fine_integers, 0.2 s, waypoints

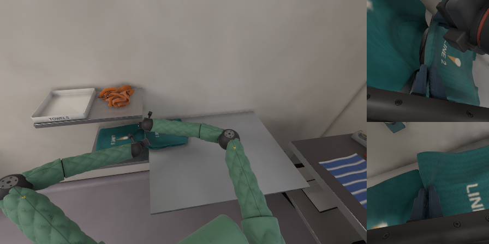R 975 258 82, 68 23 -69, 12 -97 -21, 6. L 829 246 75, 80 -18 -57, 12 -89 44, 7. Base. Camera 33 79 966, 74 -8 -67, -10 -99 2
97525,25805,8216,-26880,-552,-10917,604,82930,24589,7532,24695,4391,12051,677,0,0,0

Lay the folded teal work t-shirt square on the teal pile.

97348,26908,7853,-26843,-603,-11121,426,82741,25689,7241,24697,4405,12037,532,-2,5,-1
